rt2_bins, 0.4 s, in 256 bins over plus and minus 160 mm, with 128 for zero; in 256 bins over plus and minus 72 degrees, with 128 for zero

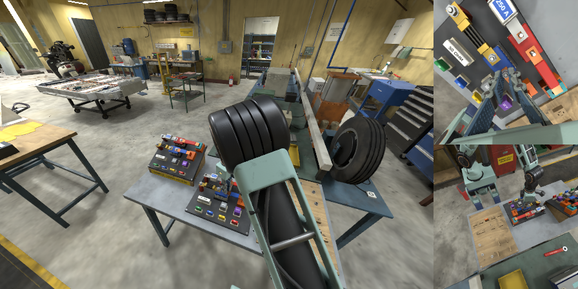R 439 293 85, 0 0 -100, 93 -38 0, 12. Base. Camera 1 167 692, 75 30 -59, 37 -93 0

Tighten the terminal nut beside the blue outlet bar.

0 128 128 128 128 128 39 255 128 128 128
